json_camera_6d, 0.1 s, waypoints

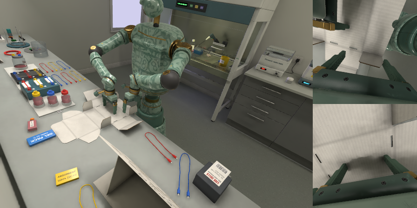R -320 29 1133, -15 82 55, -72 -47 51, 109. L -166 31 1099, -21 86 46, 65 -23 72, 110. Base. Camera 705, 13 -82 -55
{"right": {"position": [-0.320, 0.029, 1.133], "rotation": [-0.677, 0.321, -0.662, -0.721, -0.469, 0.510], "gripper": 0.109}, "left": {"position": [-0.166, 0.031, 1.099], "rotation": [-0.728, -0.450, 0.517, 0.653, -0.227, 0.722], "gripper": 0.110}, "base": [0.000, 0.000, 0.000]}

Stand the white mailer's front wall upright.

{"right": {"position": [-0.322, 0.038, 1.140], "rotation": [-0.678, 0.329, -0.657, -0.719, -0.482, 0.501], "gripper": 0.110}, "left": {"position": [-0.169, 0.031, 1.092], "rotation": [-0.728, -0.451, 0.516, 0.653, -0.228, 0.722], "gripper": 0.110}, "base": [0.000, 0.000, 0.001]}
